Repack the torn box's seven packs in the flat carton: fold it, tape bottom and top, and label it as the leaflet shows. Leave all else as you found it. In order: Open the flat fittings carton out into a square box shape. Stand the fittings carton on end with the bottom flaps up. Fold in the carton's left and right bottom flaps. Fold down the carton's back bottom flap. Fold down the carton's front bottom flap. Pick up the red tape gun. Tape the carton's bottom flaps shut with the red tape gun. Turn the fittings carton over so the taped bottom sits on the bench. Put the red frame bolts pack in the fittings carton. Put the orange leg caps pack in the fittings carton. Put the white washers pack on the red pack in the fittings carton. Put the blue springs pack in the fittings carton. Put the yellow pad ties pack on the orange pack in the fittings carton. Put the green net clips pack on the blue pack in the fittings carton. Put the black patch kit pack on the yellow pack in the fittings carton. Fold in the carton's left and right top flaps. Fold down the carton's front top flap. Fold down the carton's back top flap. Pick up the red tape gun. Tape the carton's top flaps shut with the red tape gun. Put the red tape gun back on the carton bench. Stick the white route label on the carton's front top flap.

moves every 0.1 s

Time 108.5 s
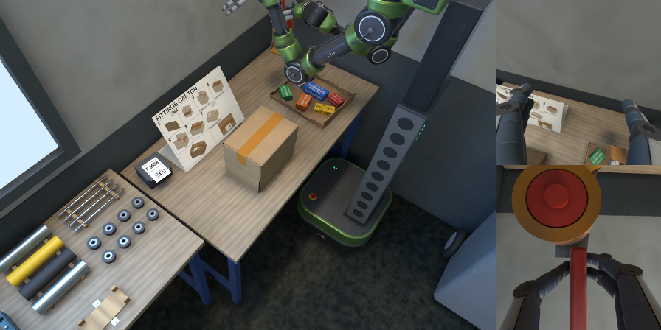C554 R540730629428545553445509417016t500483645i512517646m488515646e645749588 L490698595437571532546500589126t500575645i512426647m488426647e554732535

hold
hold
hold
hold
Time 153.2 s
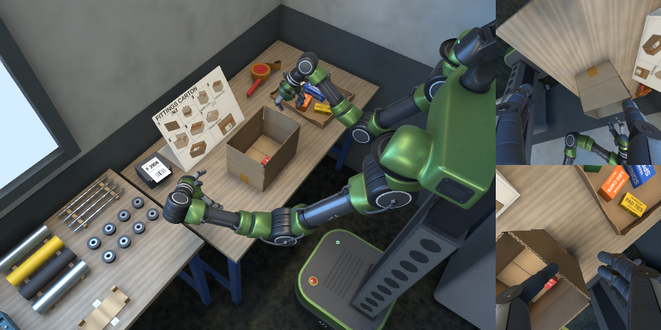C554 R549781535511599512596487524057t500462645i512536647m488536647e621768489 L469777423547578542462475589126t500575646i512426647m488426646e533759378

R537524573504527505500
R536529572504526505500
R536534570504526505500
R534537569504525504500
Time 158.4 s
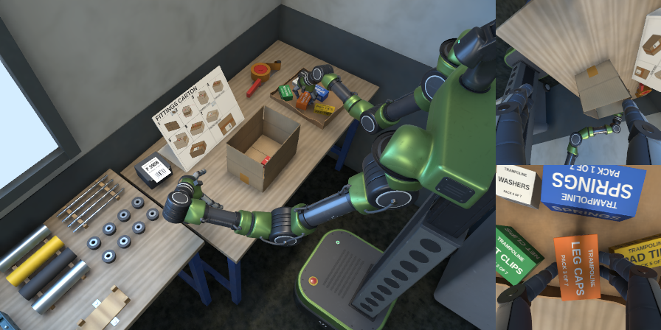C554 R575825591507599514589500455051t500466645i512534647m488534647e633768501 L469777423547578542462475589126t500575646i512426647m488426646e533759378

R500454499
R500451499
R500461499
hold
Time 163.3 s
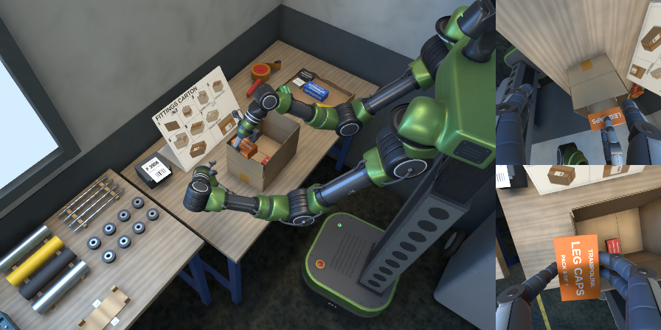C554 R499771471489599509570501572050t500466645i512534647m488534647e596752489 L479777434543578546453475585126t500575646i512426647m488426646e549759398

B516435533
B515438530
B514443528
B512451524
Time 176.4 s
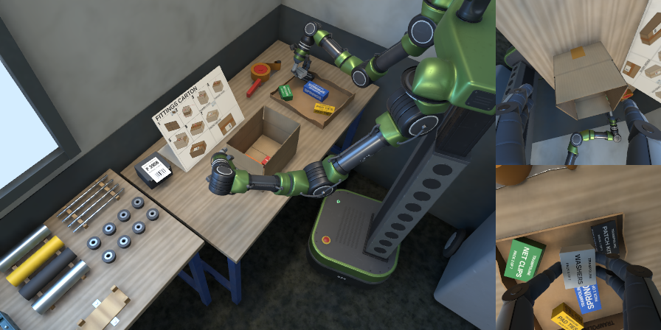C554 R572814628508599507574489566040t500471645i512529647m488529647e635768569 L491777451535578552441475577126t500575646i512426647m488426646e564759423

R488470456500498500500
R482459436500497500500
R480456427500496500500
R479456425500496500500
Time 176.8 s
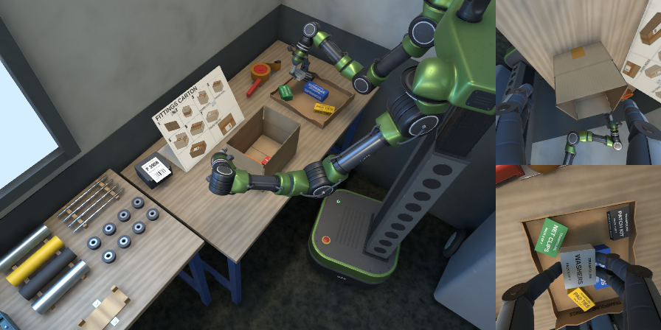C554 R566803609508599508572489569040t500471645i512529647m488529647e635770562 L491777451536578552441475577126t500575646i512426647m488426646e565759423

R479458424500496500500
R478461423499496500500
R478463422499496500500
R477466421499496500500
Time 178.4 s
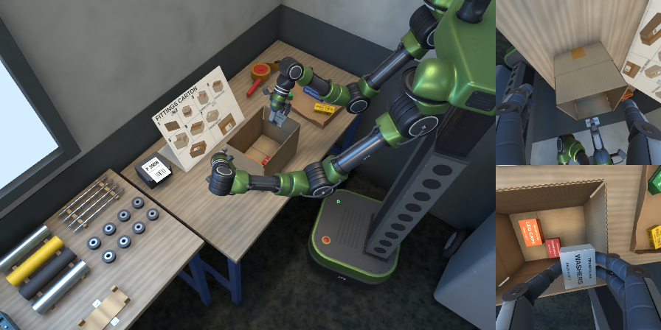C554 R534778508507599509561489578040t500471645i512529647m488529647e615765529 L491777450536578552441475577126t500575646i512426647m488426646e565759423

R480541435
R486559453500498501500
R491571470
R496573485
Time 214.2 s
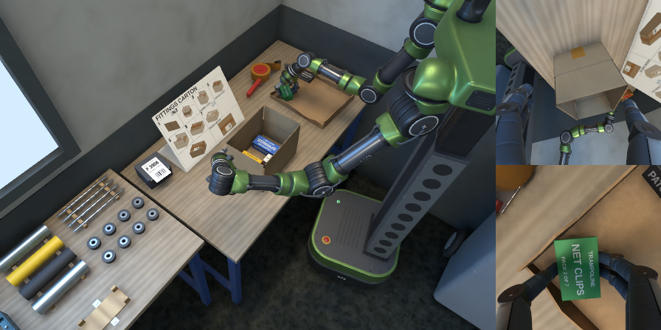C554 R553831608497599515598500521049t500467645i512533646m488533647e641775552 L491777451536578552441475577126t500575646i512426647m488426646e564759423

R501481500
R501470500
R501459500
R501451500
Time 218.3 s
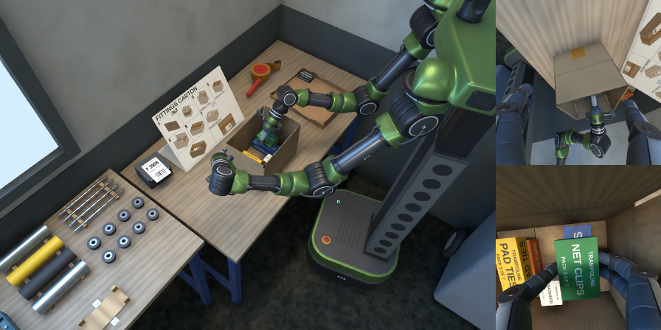C554 R525814515488599510560500580049t500467645i512533646m488533647e628772531 L491777450536578552441475577126t500575646i512426647m488426646e565759423

R502523501
R502515501
hold
hold
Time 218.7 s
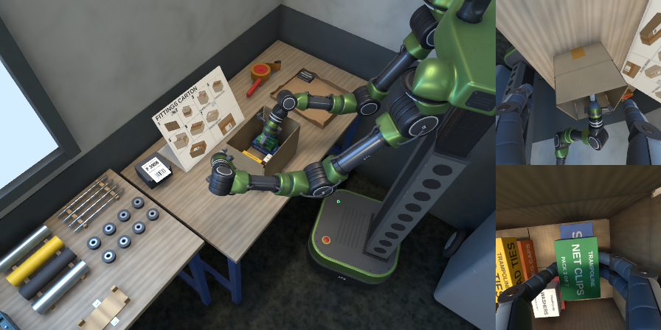C554 R525819515487599510560500580049t500467645i512533646m488533647e629772532 L491777450536578552441475577126t500575646i512426647m488426646e565759423

R501500500
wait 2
Rt500505499i500495499m500495499
Rt500501500i500499500m500499500
Rt500499500i500502500m500502500
Rt500498500i500503500m500503500
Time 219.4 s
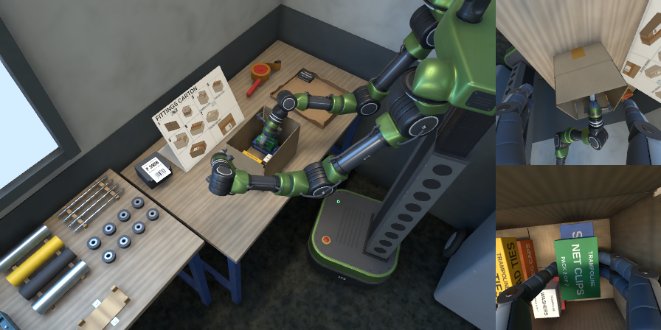C554 R525820515487599510560500580053t500465645i512535646m488535647e629772532 L491777450536578552441475577126t500575646i512426647m488426646e564759423

Rt500497500i500504500m500504500
Rt500497500
Rt500497500
hold
R501489501i500501500m500501500
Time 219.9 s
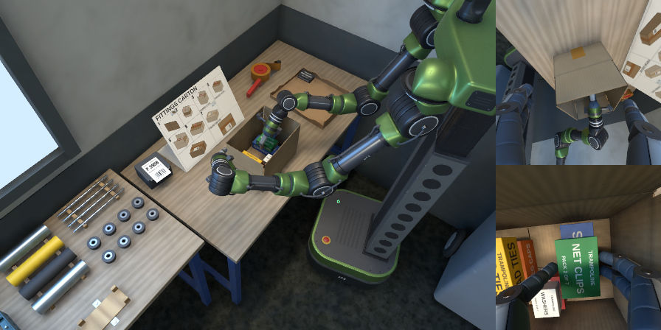C554 R525820515487599510560500580060t500461645i512538646m488538647e629772532 L491777450536578552441475577126t500575646i512426647m488426646e564759423

R501471501t500499500
R501449501
R501433500
R502424502
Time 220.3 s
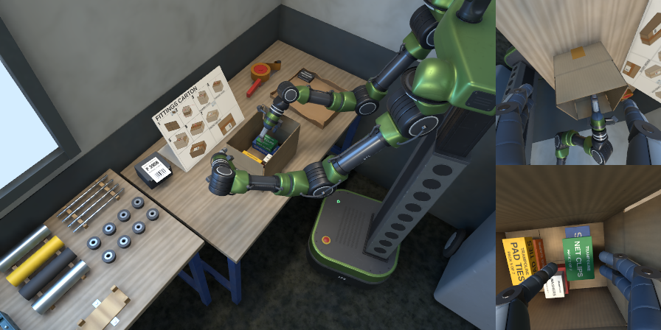C554 R525805515487599510560500580061t500461645i512538646m488539647e627771531 L491777450536578552441475577126t500575646i512426647m488426646e564759423

R503421504
R508428513501501500500
R515441526501502500500
R523461539501503501500
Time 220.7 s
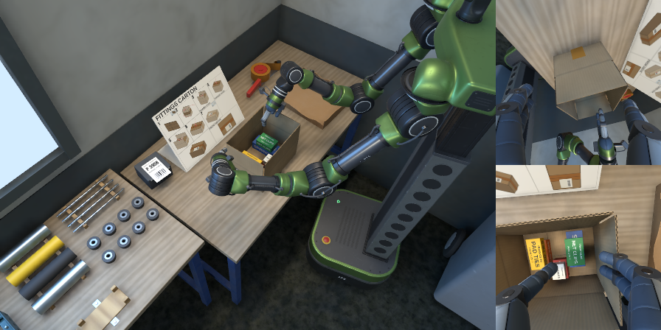C554 R526785518487599510561500579061t500461645i512539646m488539647e622769532 L491777450536578552441475577126t500575646i512426647m488426646e564759423

R529479550502504501500
R534494559502505501500
R537504566503506501500
R540511571502507502500
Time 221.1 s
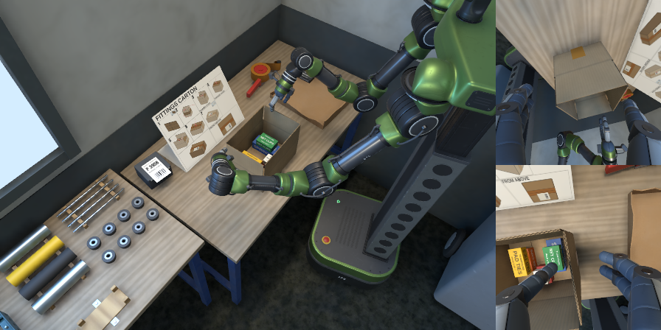C554 R537781538486598513565500576061t500461645i512539646m488539647e628772537 L491777451536578552441475577126t500575646i512426647m488426646e565759423

R541515573503507502500
R542518574503507502500
R542520574503507502500
R542522574503507502500
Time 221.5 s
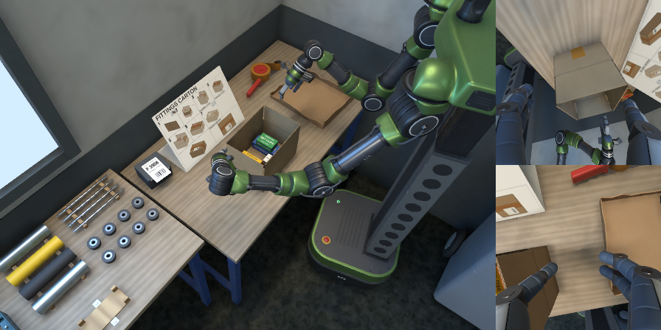C554 R549786561484597516571499571061t500461645i512539646m488539647e640776542 L491777450536578552441475577126t500575646i512426647m488426646e564759423

R542523573503506502500
R542524573503506502500
R542525573503506502500
R542526573503507502500
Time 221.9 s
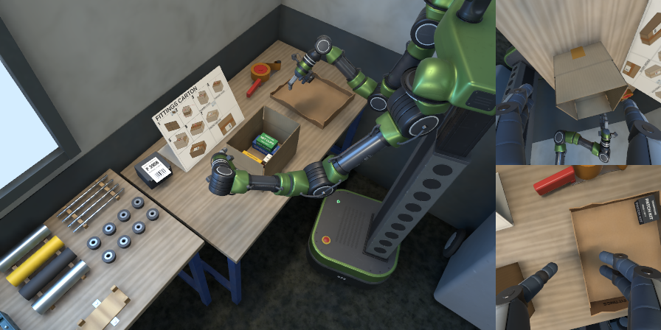C554 R560793581483597519575500567061t500461645i512539646m488539647e650777543 L491777450535578552441475577126t500575646i512426647m488426646e564759423

R541526573503507502500
R541526572503507502500
R541526572503507502500
R541526572503507502500
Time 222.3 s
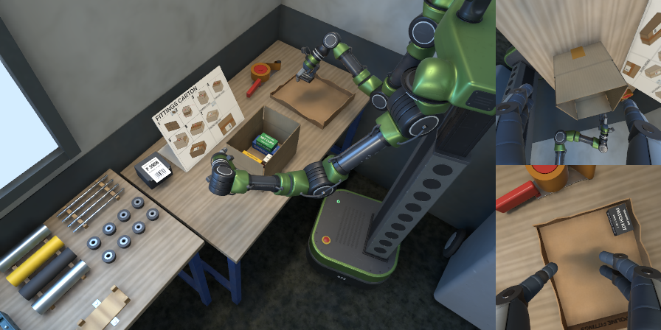C554 R573801604482596523579500561061t500461645i512539646m488539647e654778545 L491777451535578552441475577126t500575646i512426647m488426646e564759423

R541527572503507501500
R540526571503506501500
R539525568503506501500
R534521558503505502500
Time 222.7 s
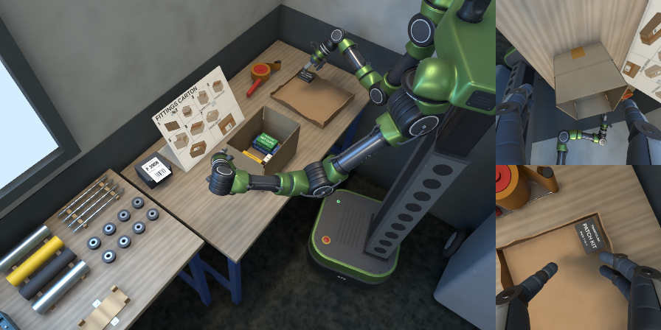C554 R586811629482595527584500555061t500461645i512539646m488539647e654777550 L491777451535578552441475577126t500575646i512426647m488426646e564759423

R526516544502504501500
R517510528502503501500
R509505515
hold
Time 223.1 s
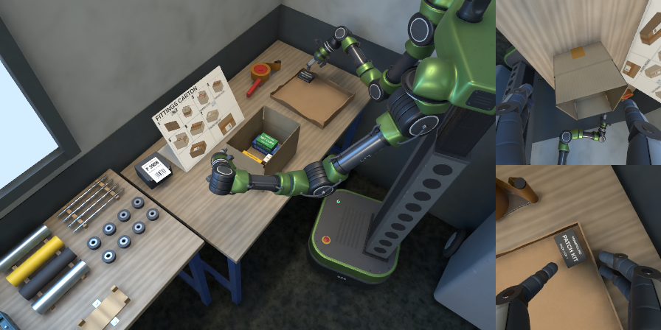C554 R591814639482594529585500552061t500461645i512539646m488539647e654776555 L491777451535578552441475577126t500575646i512426647m488426646e564759423

hold
hold
hold
R501513500t500492500i500508500m500508500
R501526500t500489501i500511500m500511500
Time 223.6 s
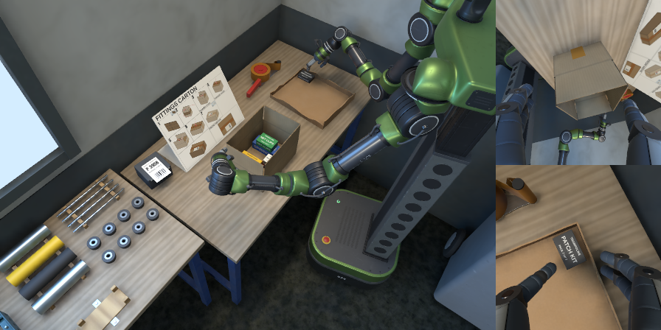C554 R591815639482594530585500552064t500459645i512540646m488540647e654776555 L491777451535578552441475577126t500575646i512426647m488426646e564759423

R502535500i500509500m500509500
R502535500
R501531500
R501527500
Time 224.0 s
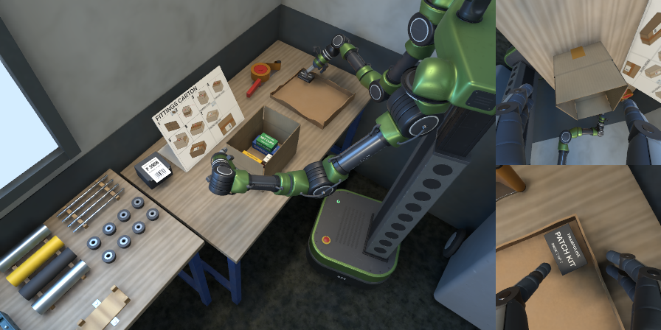C554 R592827639482594529585500552082t500450646i512549646m488549647e654776554 L491777451535578552441475577126t500575646i512426647m488426646e564759423

R501523500
R501520499
R501514499
hold
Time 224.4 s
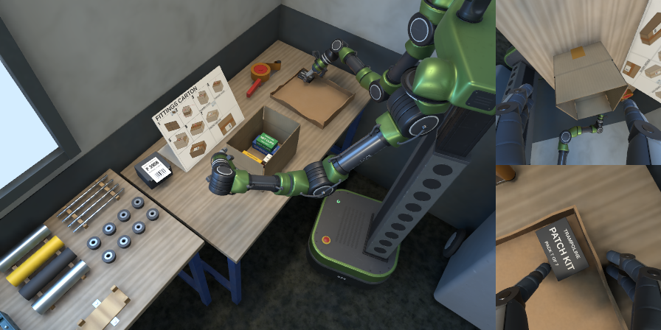C554 R592833639482594529585500552082t500450646i512549646m488549647e654776554 L491777451535578552441475577126t500575646i512426647m488426646e564759423

R501502500
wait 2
Rt500504500i500495500m500495500
hold
Ri500495500
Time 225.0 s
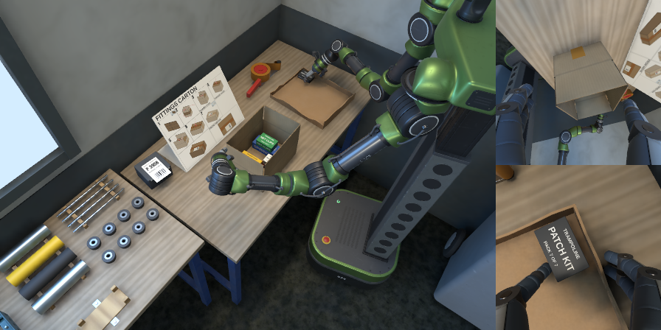C554 R592833639482594529585500552075t500453646i512545646m488545647e654776554 L491777451535578552441475577126t500575646i512426647m488426646e564759423

Rt500504500i500495500m500495500
Rt500504500i500495500m500495500
Rt500504500i500495500m500495500
Rt500504500i500495500m500495500
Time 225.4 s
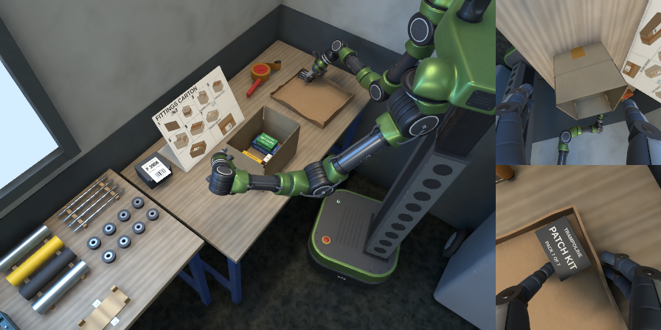C554 R592833639482594530585500552066t500457646i512540646m488541647e654776554 L491777451535578552441475577126t500575646i512426647m488426646e564759423

Rt500504500i500495500m500501500
Rt500505500i500495500m500501500
Rt500505500i500495500m500502500
Rt500505500i500495500
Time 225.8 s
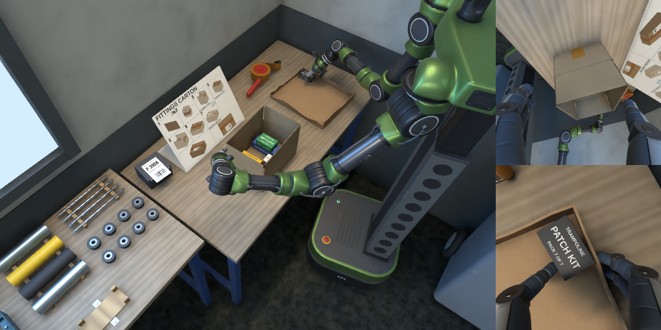C554 R592833639482594530585500552058t500462646i512534647m488541647e654776554 L491777451535578552441475577126t500575646i512426647m488426646e564759423

Rt500500499i500495500
Rt500502499i500498500m500498500
Rt500507498i500496499m500494499
Rt500513498i500493499m500491499
Rt500514498i500490498m500490499
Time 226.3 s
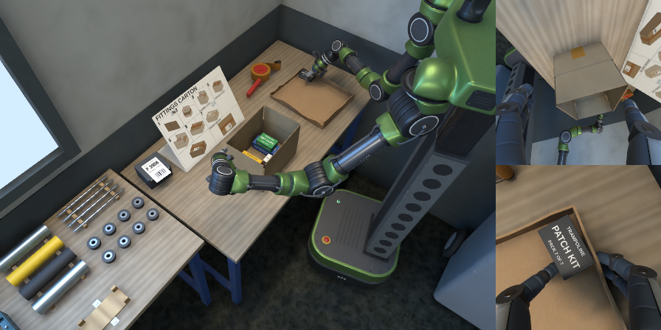C554 R592833639482594530585500552055t500463645i512533646m488540647e654776554 L491777451535578552441475577126t500575646i512426647m488426646e564759423

Rt500512498
Rt500513498i500488498m500488499
hold
hold
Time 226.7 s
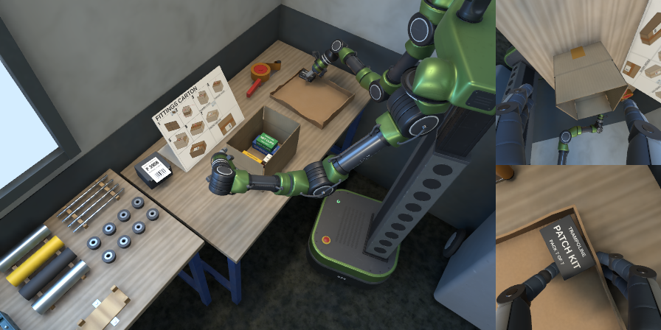C554 R592833639482594529585500552053t500465645i512532646m488538647e654776554 L491777451535578552441475577126t500575646i512426647m488426646e564759423

hold
hold
hold
hold
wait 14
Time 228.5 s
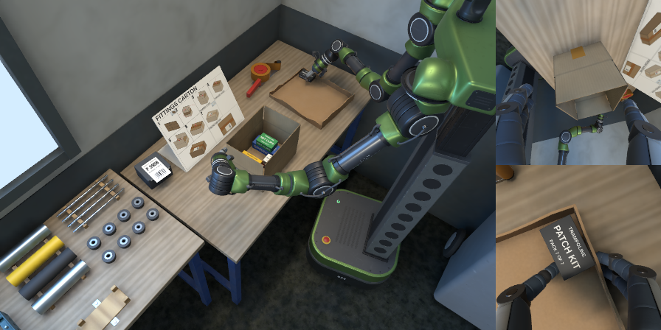C554 R592833639482594529585500552053t500465645i512532646m488538647e654776554 L491777451535578552441475577126t500575646i512426647m488426646e564759423

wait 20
Ri500488497
hold
hold
hold
hold
hold
R501499499500498500500
R502499499500494500500
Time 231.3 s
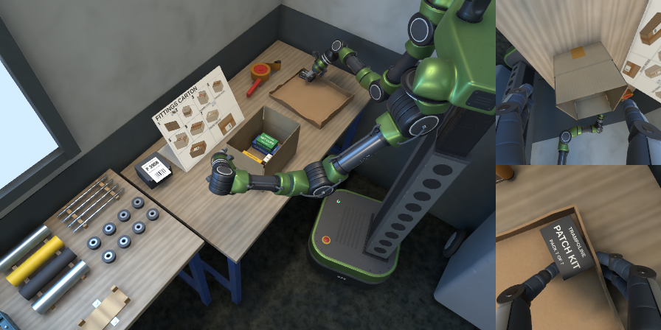C554 R592833639482594529585500552052t500465645i512532646m488538647e654776554 L491777451535578552441475577126t500575646i512426647m488426646e564759423

R503499498500491500500
R503499498500489500500t500513498m500491499
R503499498500488500500
R503499498500488500500
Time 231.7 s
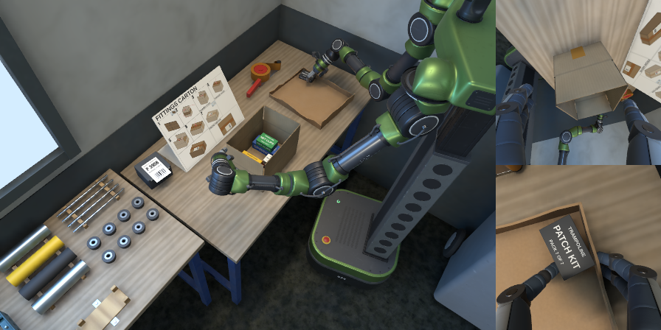C554 R592833639479594527579500561052t500465645i512532646m488537647e654776556 L491777451535578552441475577126t500575646i512426647m488426646e564759423

R503499498500488500500
R503499498500488500500
R503499498500488500500m500493499
R503499498500488500500i500486497m500494499
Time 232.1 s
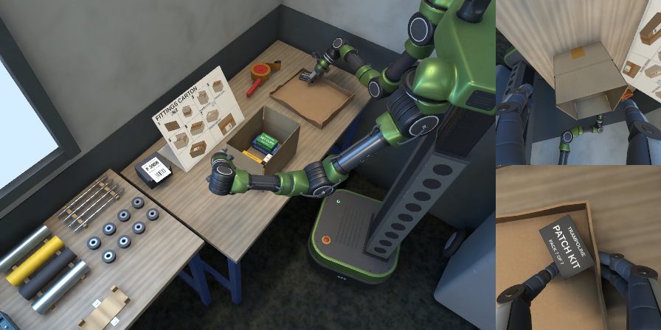C554 R593833638476594525572500569052t500465645i512533646m488535647e653775558 L491777451535578552441475577126t500575646i512426647m488426646e564759423

R504499498500488500500
R504499498500488500500
R504500498500488500500i500485497
R504500498500488500500m500496499
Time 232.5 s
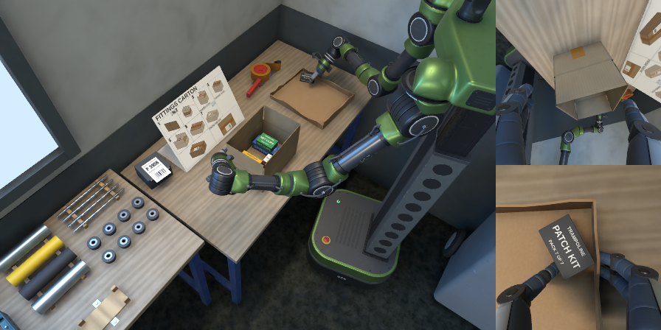C554 R594833638473594521561500579052t500465645i512534646m488534646e653775560 L491777451535578552441475577126t500575646i512426647m488426646e564759423

R503499499500490500500i500484497
hold
hold
hold
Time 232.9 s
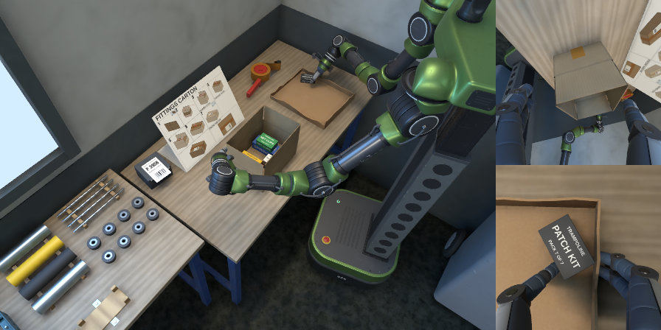C554 R594833637471594519554500584052t500465645i512535646m488533646e653774562 L491777451535578552441475577126t500575646i512426647m488426646e564759423

R501499499
hold
hold
hold
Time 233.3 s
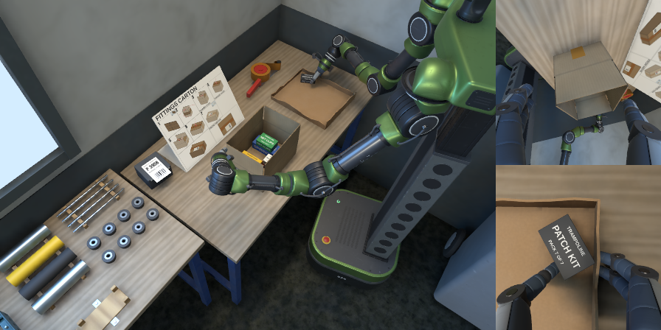C554 R594833637471594519554500584052t500465645i512535646m488533646e653774562 L491777451535578552441475577126t500575646i512426647m488426646e564759423

hold
Rt500506499i500491499m500499500
Rt500499500i500499500m500499500
Rt500498500i500501500m500501500
Rt500498500i500503500m500503500
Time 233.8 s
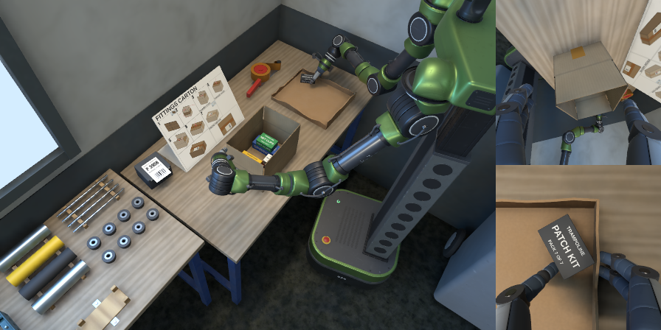C554 R594833637471594519554500584054t500463645i512536647m488534646e653774562 L491777451535578552441475577126t500575646i512426647m488426646e564759423

Rt500497500i500504500m500504500
Rt500495500i500506500m500506500
Ri500504500m500505500
Rm500504500
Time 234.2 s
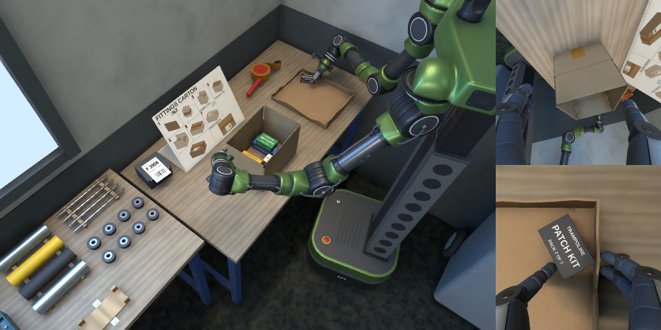C554 R594833637471594519554500584065t500458645i512541647m488539646e653774562 L491777451535578552441475577126t500575646i512426647m488426646e564759423

hold
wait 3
R501489500
R500471500500500499500
R498457500500507496500
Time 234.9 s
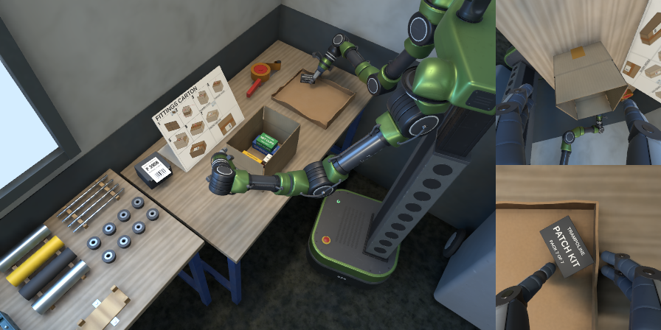C554 R594832637471594519554500584067t500457645i512541647m488541646e653774562 L491777451535578552441475577126t500575646i512426647m488426646e564759423

R495454500501518489500
R492463499502531484500
R489475500504542482500
R487485500507549484500
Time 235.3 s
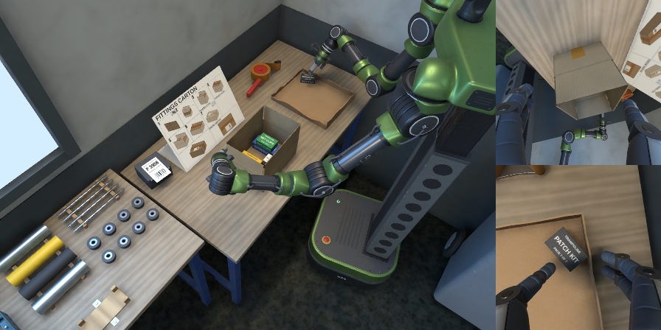C554 R593819637487596524569492572067t500457645i512541647m488541646e651774560 L491777451535578552441475577126t500575646i512426647m488426646e564759423

R486491500510553488500
R487493500513554495500
R487493500516554503500
R488493500517549510500
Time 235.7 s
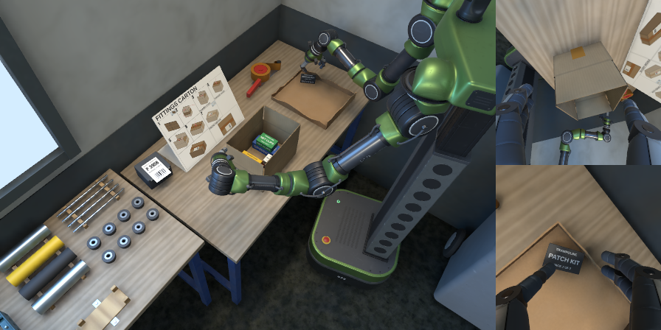C554 R589816638518592534596476515067t500457645i512542647m488541646e648775555 L491777451536578552441475577126t500575646i512426647m488426646e564759423

R489494500517542515500
R491495500515532517500
R494497500512523516500
R496498500509514512500
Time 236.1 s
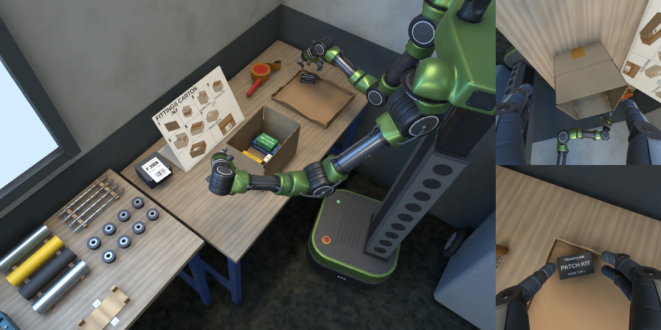C554 R585814638519589541596493473067t500457645i512542647m488541646e651777548 L491777451536578552441475577126t500575646i512426647m488426646e564759423

R499499500505508507500
R500499500
hold
hold
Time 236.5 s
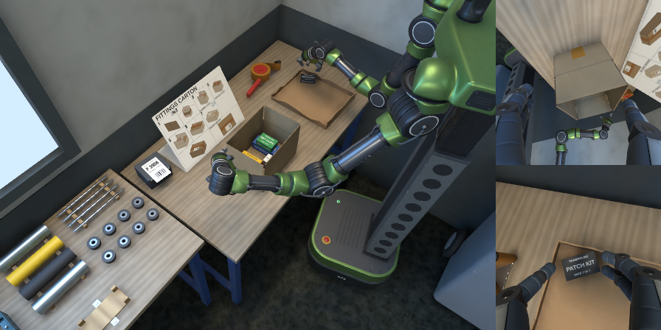C554 R585814638516588544594500466067t500457645i512542647m488541646e652777547 L491777451535578552441475577126t500575646i512426647m488426646e564759423

hold
R502516499500498500500t500492500i500508500m500508500
R502533499500497500500t500490500i500510500m500510500
R503545499500496500500
R502545499m500504500
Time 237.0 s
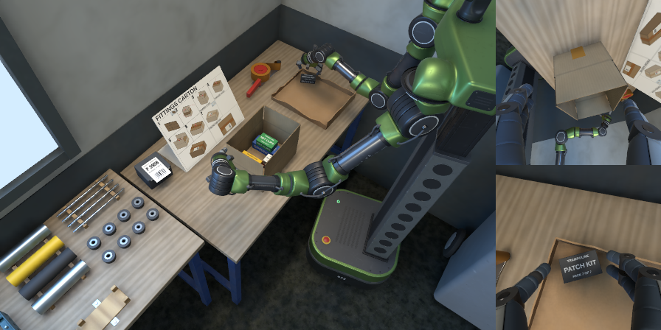C554 R585821638515588544595500468084t500449645i512550647m488550646e653778546 L491777451535578552441475577126t500575646i512426647m488426646e564759423

R502538499
R501529499
R501518500500499500500
R501509500
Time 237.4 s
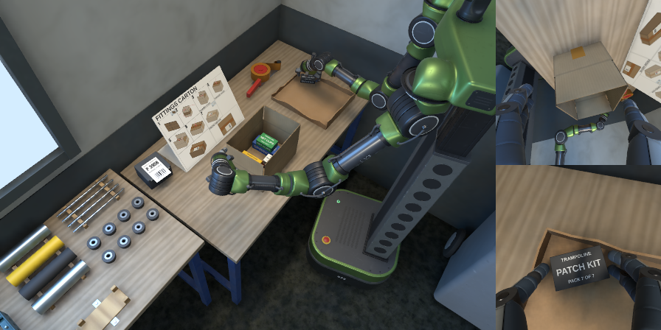C554 R585832638515588545595500469086t500448645i512551647m488551646e654778545 L491777451535578552441475577126t500575646i512426647m488426646e564759423

hold
hold
hold
Rt500505500i500496500m500495500
Rt500506500i500495500m500494500
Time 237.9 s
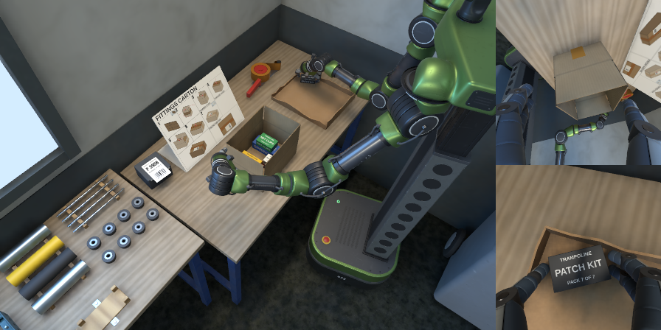C554 R585833638515588545595499470084t500449645i512551647m488550646e654778545 L491777451535578552441475577126t500575646i512426647m488426646e564759423

Ri500495500m500494500
Rt500501500i500495500m500499500
Ri500495500
Ri500495500
Rt500504500i500499500m500497500
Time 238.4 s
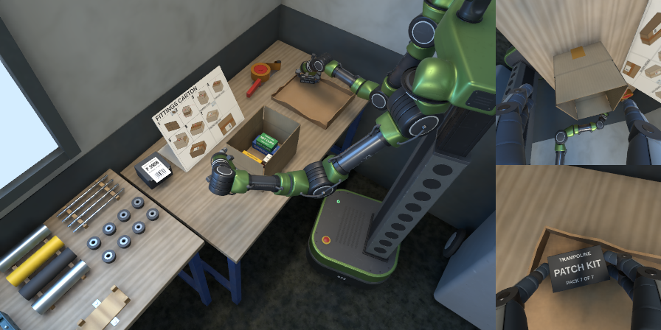C554 R585833638515588545595499470077t500452645i512545647m488548646e654778545 L491777451535578552441475577126t500575646i512426647m488426646e564759423

Rt500509500i500496500m500493500
Rt500514500i500493500m500490501
Ri500492499m500490500
Rt500513499i500490499m500489500
Rt500512499
R501499500
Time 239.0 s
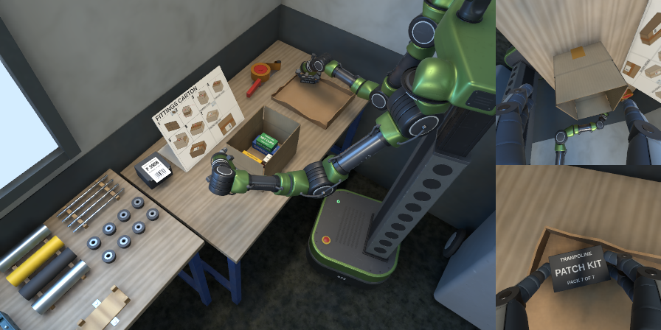C554 R585833638515588545595499470075t500454645i512544646m488547646e654778545 L491777451535578552441475577126t500575646i512426647m488426646e564759423

R501494500
R501487500
R501475500
R501465500
